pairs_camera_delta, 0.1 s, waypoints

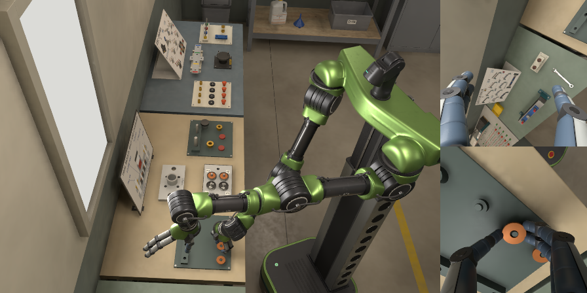R 5 447 1889, -4 68 73, 68 55 -48, 31, tips 0 -25 145, 12 23 146, -12 24 146. L -164 332 1337, -51 68 53, 79 12 60, 126, tips 0 75 145, 12 -74 147, -12 -74 147. Base. Camera 2561, 4 -68 -73

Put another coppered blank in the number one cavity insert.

R: position x=+0 y=+0 z=+0 grip=-15 thumb thumb_x=+0 thumb_y=+9 thumb_z=-3 index index_x=+0 index_y=-8 index_z=-2 middle middle_x=+0 middle_y=-9 middle_z=-2 | L: position x=+0 y=+0 z=+0 rotation rx=+0.0 ry=+0.2 rz=-0.2 | base forward=+0 left=+0 turn_left=+0.0
